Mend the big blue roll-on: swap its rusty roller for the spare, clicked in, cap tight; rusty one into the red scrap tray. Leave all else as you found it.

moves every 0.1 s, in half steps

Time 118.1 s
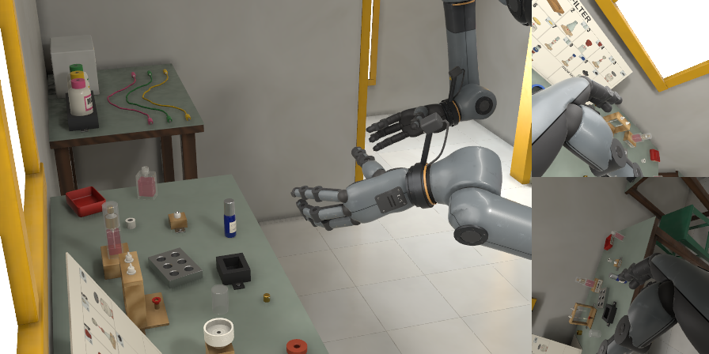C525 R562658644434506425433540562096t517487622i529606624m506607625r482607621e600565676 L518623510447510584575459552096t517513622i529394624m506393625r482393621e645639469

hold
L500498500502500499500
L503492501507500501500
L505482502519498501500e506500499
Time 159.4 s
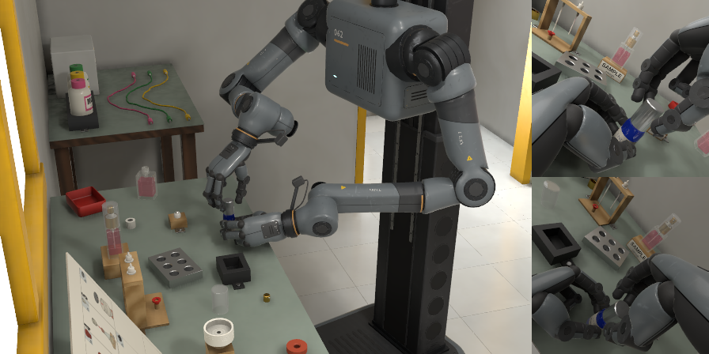C525 R470697635501600499415501448033t517522623i526571625m506572624r487540567e473667737 L471713634433534566570501571019t517474623i525438625m506439624r486457556e608687634

R498498501502570504500
R500500500501530502500
hold
hold
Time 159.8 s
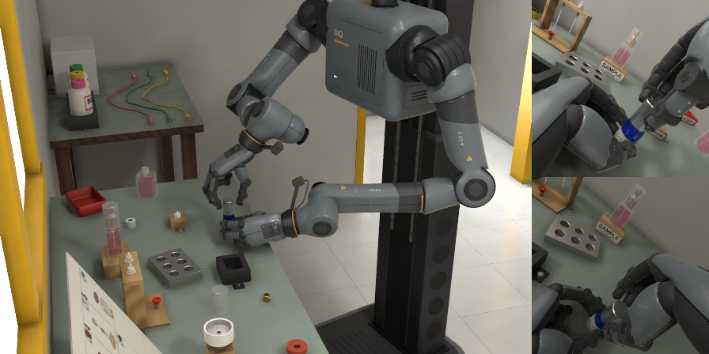C525 R470697635500600499403500477033t517522623i526571625m506572624r487540567e478670729 L471713634433534566570501571019t517474623i525438625m506439624r486457556e608687634

R500500500503500501500t500501500i500499500m500499500
Rt500504500i500496500m500496500
Ri500496500m500496500
Rt500504500i500496500m500496500
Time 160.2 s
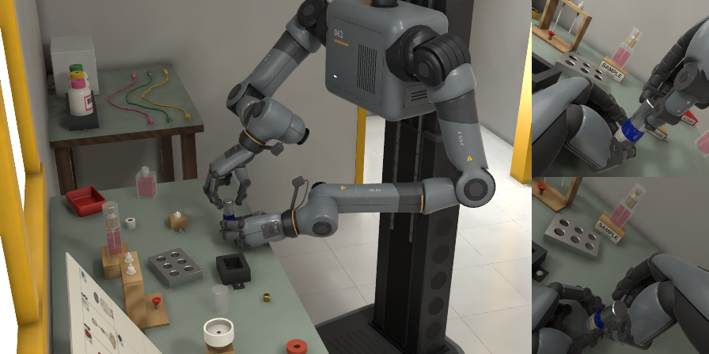C525 R470697635500600500403500477027t517525623i525568625m506568624r487540567e478670728 L471713634433534566570501571019t517474623i525438625m506439624r486457556e608687634

Rt500503500i500496500m500496500
Rt500503500i500496500m500496500
Rt500503500i500495500m500496500
Rt500503500i500501500m500496500
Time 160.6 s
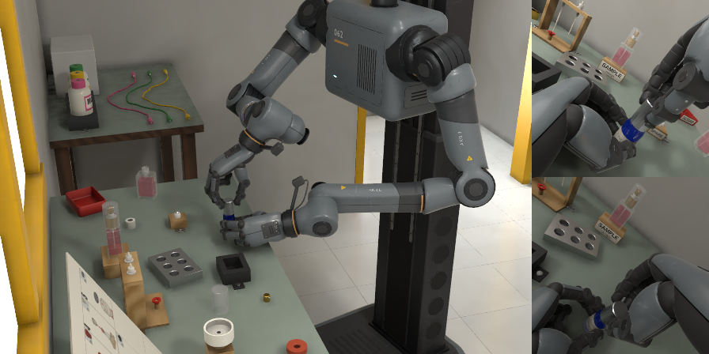C525 R470697635500600500403500477020t517528623i525564625m506563624r487540567e478670728 L471713634433534566570501571019t517474623i525438625m506439624r486457556e608687634

Rt500498500i500501500m500495500
Rt500506499i500495499m500498499r500500499
R499502498500496500500t501511497i499492498m500496498r500500497e493494504 Lt506455478
R499502498500482500500t501509498i500494499m500497498e485490518
R500500500500464500500t501510497i500494498m500496498r500500497
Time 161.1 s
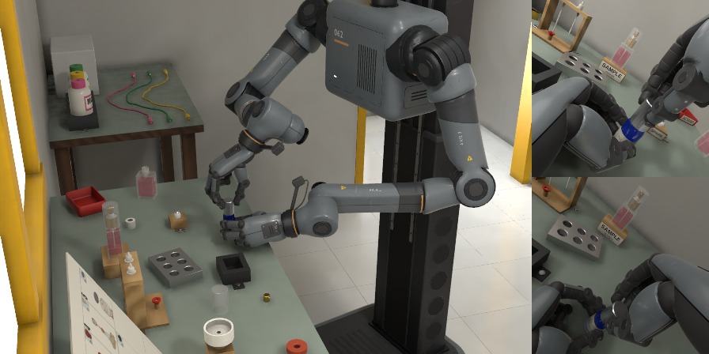C525 R470697635500600500404500472017t517529623i525563625m506562624r487540564e476669730 L471713634433534566570501571019t517474623i525438625m506439624r486457556e608687634

R500500500499442498500t501512497i499493498m500495498r500500497
R498502501501424497500t501513497r500500497
R496502502501414497500t501514496m500494498r500500497e464458567
R498502501501408497500t501516495i499491497m500494497r500500497
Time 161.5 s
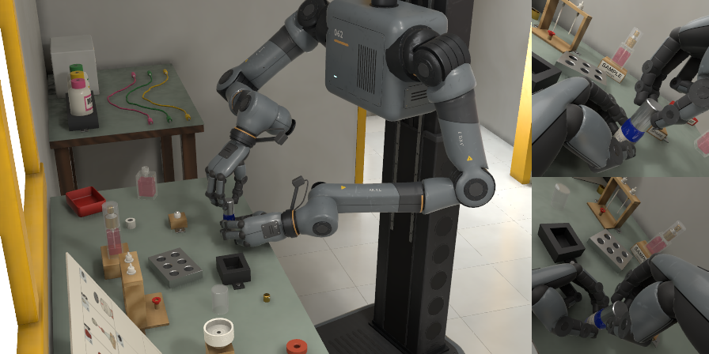C525 R470697635500600500432500427017t517530623i525563625m506562624r487541560e469663742 L471713634433534566570501571019t517474623i525438625m506439624r486457556e608687634

R499504498499404498500t502518494m500493497
R499504498499402498500t502519494i499490497m500492497r500501498
R498504501501404497500
R496504502503404496500r500501499
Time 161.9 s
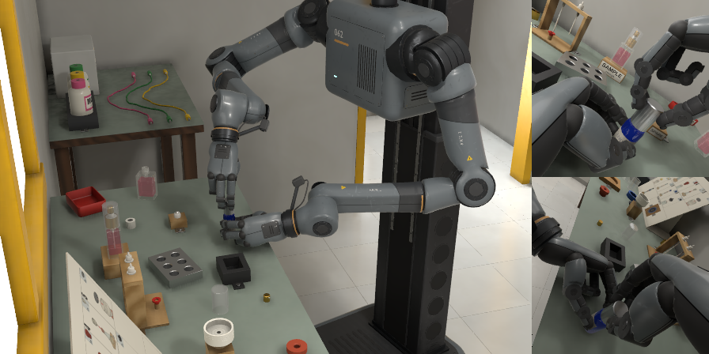C525 R470696635499600500489500401016t517530623i525563624m506562624r487541558e462650749 L471713634433534566570501571019t517474623i525438625m506439624r486457556e608687634

R497504499502404495500
R497504499500404496500r500501499
R497504499501402497500
R497504499501402497500
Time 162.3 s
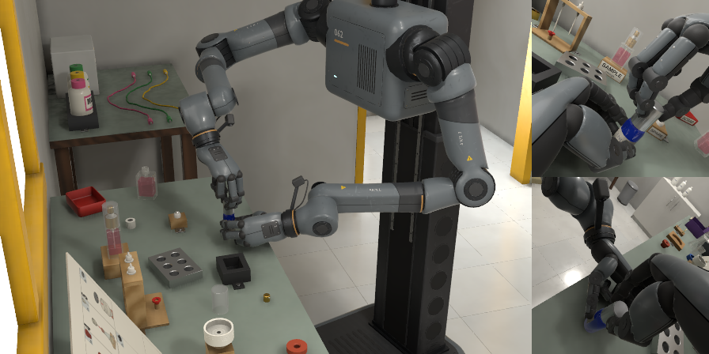C525 R470696635499600499564500423016t517530623i525563624m506561624r486542557e457640741 L471713634433534566570501571019t517474623i525438625m506439624r486457556e608687634

R497502499503402496500
R499502498503402496500
R497502499502402499500
R497500499502402499500
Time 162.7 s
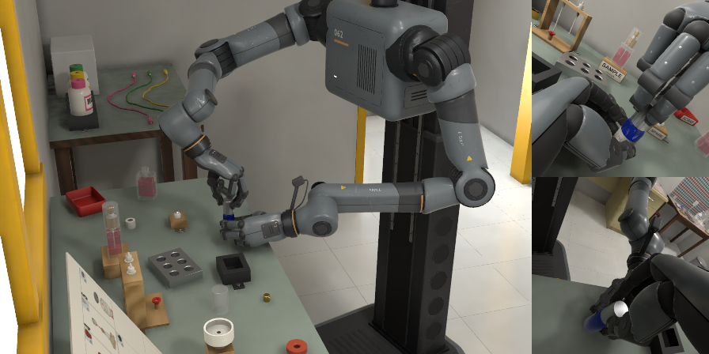C525 R469696635500600498599500486016t517530623i525563625m506562624r486543557e458639722 L471713634433534566570501572019t517474623i525438625m506439624r486457556e608687634

R497500499504404498500
R499500498504410498500
R500500500503444501500
R498500501501480502500
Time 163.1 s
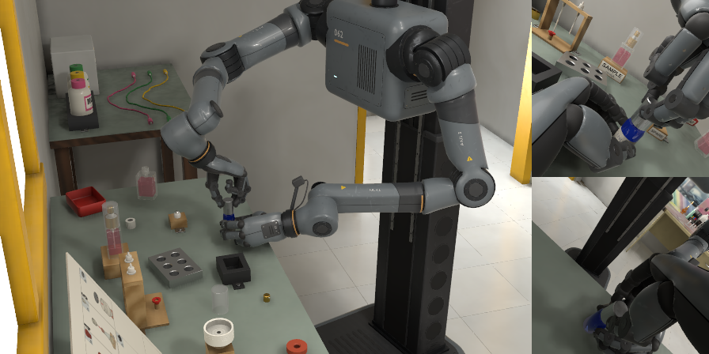C525 R470696635501600499590500544016t517530623i525563625m506562624r486543557e464637706 L471713634433534566570500571019t517474623i525438625m506439624r486457556e608687634

R496500502501496502500t501515495i499491497m500494497
R498500501t501512497i499493498m500495498
Rt501509498i500494499m500496499
Rt500503499i500498499m500498499
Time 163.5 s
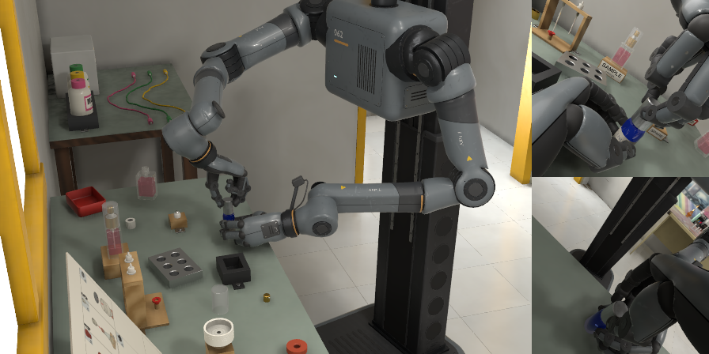C525 R469696635500600499589500546017t517530623i525563625m506562624r486543557e464636706 L471713634433534566570501571019t517474623i525438625m506439624r486457556e608687634

Rt500499500i500500499m500500499
R498502501500502500500t500499500i500501500m500501500
R500502500500508500500t500499500i500502500m500502500e496496505
R500500500500522500500t500498500i500502500m500502500e490494515
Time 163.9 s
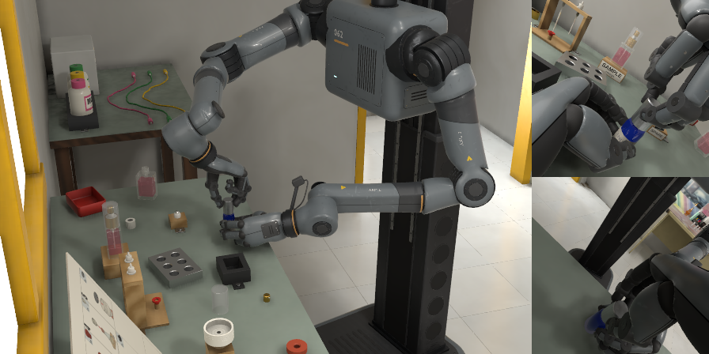C525 R469697635500600499590500543020t517528623i525566625m506564624r486543557e463636706 L471713634433534566570501571019t517474623i525438625m506439624r486457556e608687634

R499500498500542500500t500494500i501506500m500507500r500499502
R500502500500570500500m500507500r500499505
R499502503501592502500r500499505
R499502503501602502500r500499506
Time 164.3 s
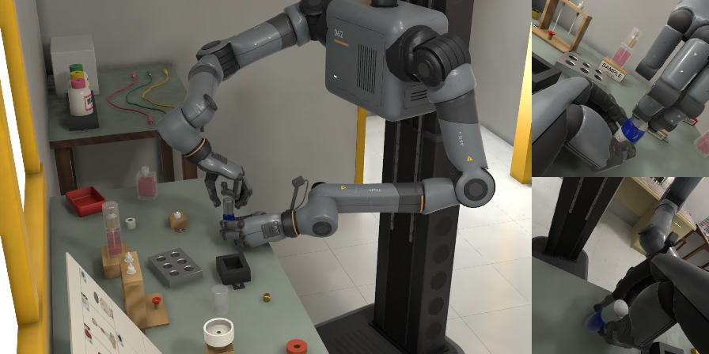C525 R469697635500600500600500495032t517523623i526571625m506571624r487541561e459638718 L471713634433534566570501571019t517474623i525438625m506439624r486457556e608687634

R501502502498604501500r500499505e482510605
R502502499498606501500r500499504
R500502500499606503500
R502502499499602503500e505512577
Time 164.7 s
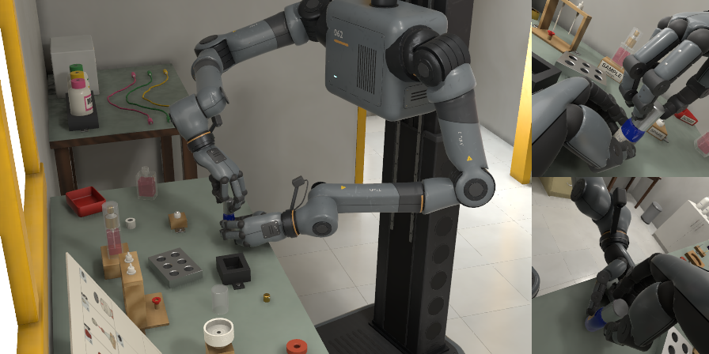C525 R469697635500600501574501432033t517522623i526572625m506572624r487540566e457640739 L471713634433534566570501571019t517474623i525438625m506439624r486457556e608687634

R504500498496598502500e518536563
R504498498496598502500
R501498497496600502500
R501498497497602504500
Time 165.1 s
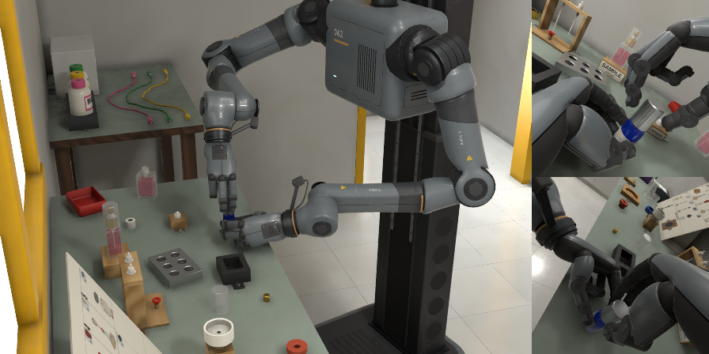C525 R469697635501600500499500400033t517522623i526572625m506572624r487540566e461649749 L471713634433534566570501571019t517474623i525438625m506439624r486457556e608687634

R501500497499604503500
R500498496499606503500
R500498496500606504500
R501498497500606504500e537546421
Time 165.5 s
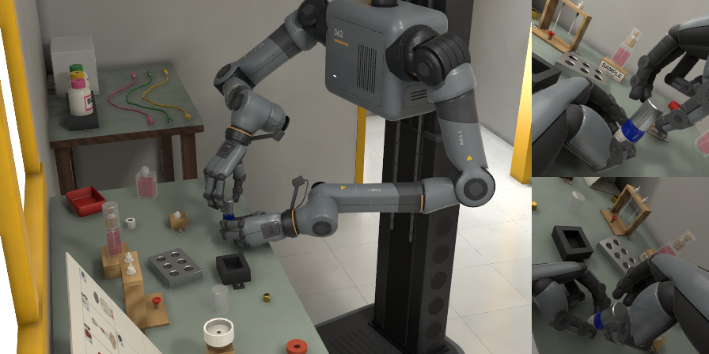C525 R469697635501600500428501431033t517522623i526572625m506572624r487540566e470663741 L471713634433534566570501571019t517474623i525438625m506439624r486457556e608687634

R500498500500604504500
R500498500500576504500e529522432
R502500499501532502500
hold
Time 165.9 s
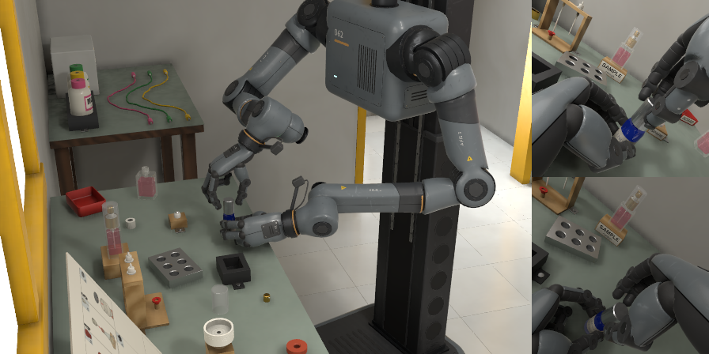C525 R470697634500600499403500477033t517522623i526572625m506572624r487540566e475668729 L471713634433534566570501571019t517474623i525438625m506439624r486457556e608687634

hold
Ri500498500m500499500
Rt500504500i499495500m500496500
Ri499495500m500496500
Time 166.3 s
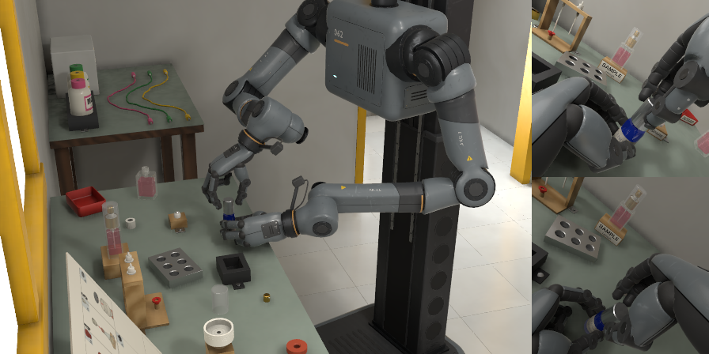C525 R470696634500600499403500477032t517522623i526571625m506571624r487540566e475668728 L471713634433534566570501571019t517474623i525438625m506439624r486457556e608687634

Rt500504500i499494500m500496500
Rt500503500i499494500m500496500
Rt500503500i499494500m500496500
Rt500498500i499494499m500496500
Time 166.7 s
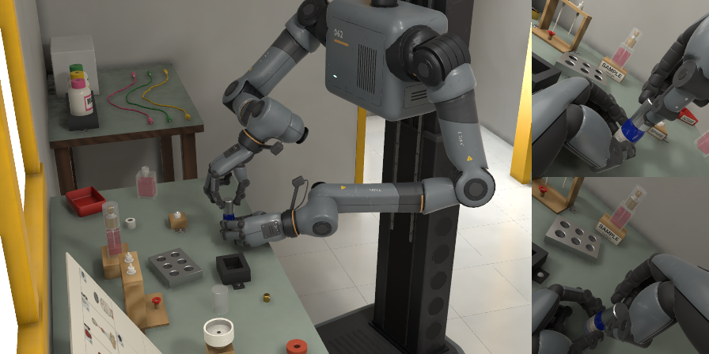C525 R470696634500600499403500477022t517527623i525563625m506566624r487540566e475668728 L471713634433534566570501571019t517474623i525438625m506439624r486457556e608687634

Ri500499499m500496500
Rm500495500
Rt500501500i500499500m500501500
R500500500500498500500t500507499i500496499m500498499r500500499
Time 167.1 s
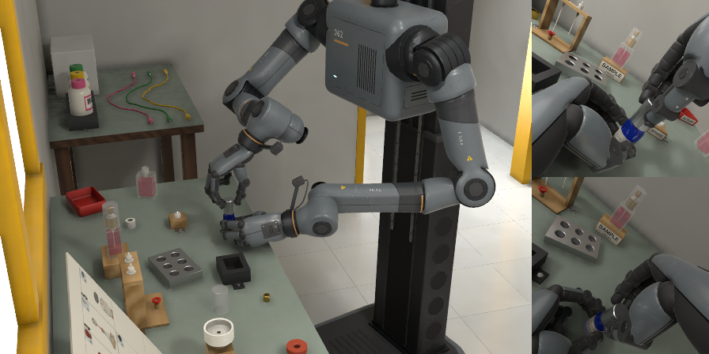C525 R469696634500600499403500477021t517525623i525562624m506562625r487540566e475668728 L471713634433534566570501571019t516474623i525438625m506439624r486457556e608687634

R500500500500484500500t501512498i499493499m500496498r500500497
R502500499502464499500t501513497i499493498m500494498
R500502500502442499500t501513497i499492498r500500497
R500502500499426498500m500494497r500500497
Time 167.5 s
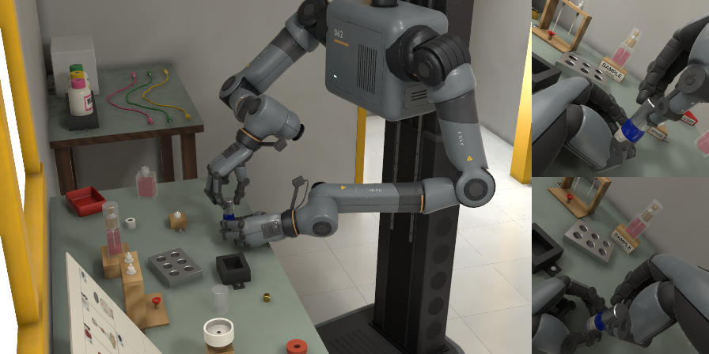C525 R470696634500600500409500459017t517528623i525560625m506562624r487540564e472665734 L471713634433534566570501571019t517474623i525438625m506439624r486457556e608687634

R501502502499412498500t501513496m500493497r500500497e464458567
R503502501501406497500t501516495i499492497m500493497r500500497
R503504501501404497500t501518495i499491497m500492497r500500497
R501504502501404497500t501518494i499491496e465436537
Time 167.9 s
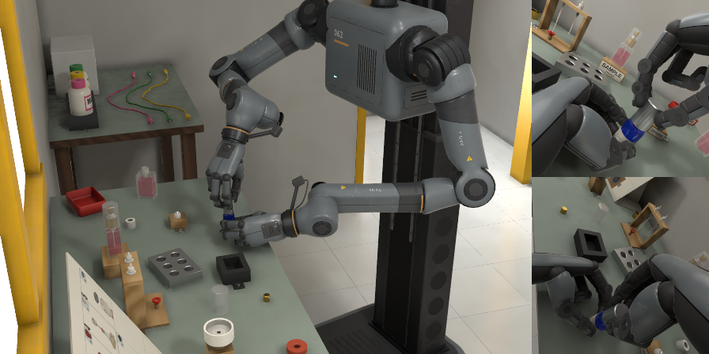C525 R471696634500600500462500407016t517528623i525559624m506562624r487540559e465655747 L471713634433534566570501571019t517474623i525438625m506439624r486457556e608687634

R501504502501402497500r500501498
R501504502500402496500
R501504502500404496500
R499504503501404497500t502518495r500501499
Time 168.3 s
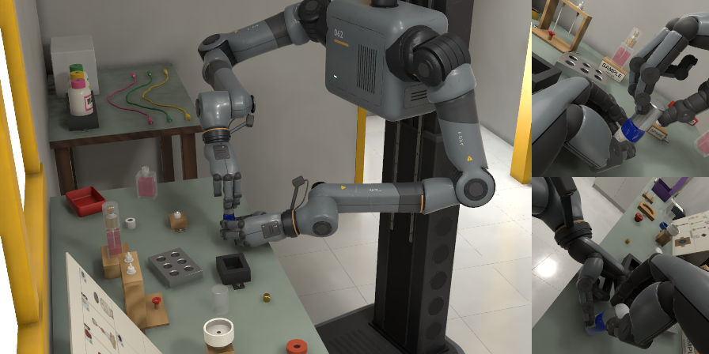C525 R471696635499600500533500406016t517528623i525559624m506562624r487541557e457641746 L471713634433534566570501571019t517474623i525438625m506439624r486457556e608687634

R499502503501402497500 Li498529486
R501502502502404495500
R501502502503402496500
R499502503503400496500
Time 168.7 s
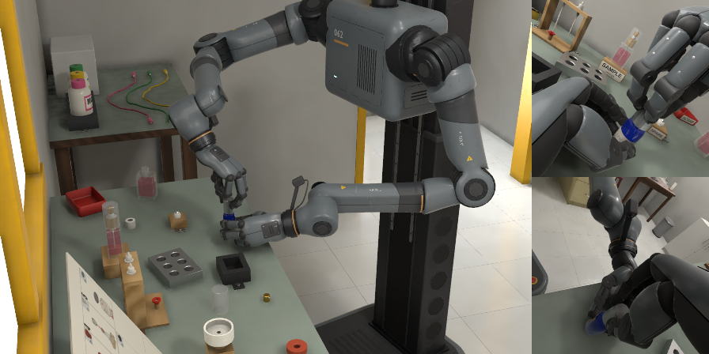C525 R471696636499600499587500451016t517528623i525559624m506562624r487542557e456638732 L471713634433534566570501571019t517474623i525438625m506439624r486457556e608687634

R499502503503402496500
R498500501501404497500
R498500501502402499500
R498500501502408499500
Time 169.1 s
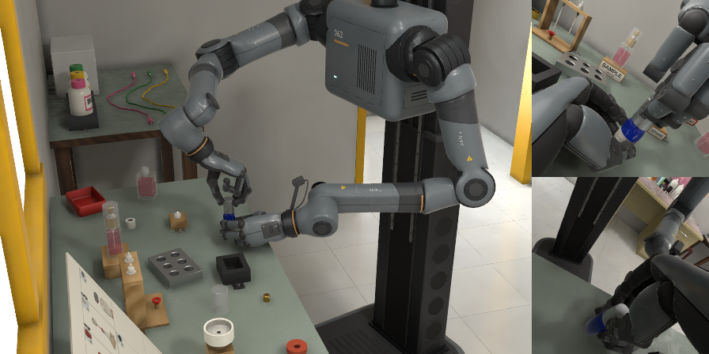C525 R470696636500600498599500513016t517528623i525559624m506562624r487542557e460637713 L471713634433534566570501571019t517474623i525438625m506439624r486457556e608687634

R500496500504444498500
R501494502503480501500
R499492503
R499490503
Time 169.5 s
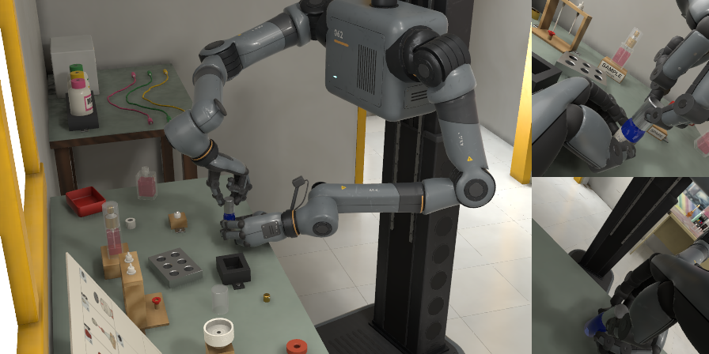C525 R470696636500600499589500546016t517528623i525559624m506562624r487542557e462636708 L471713634433533566570501571019t516475623i525438625m506439624r486457556e608687634

R500490500
hold
hold
hold
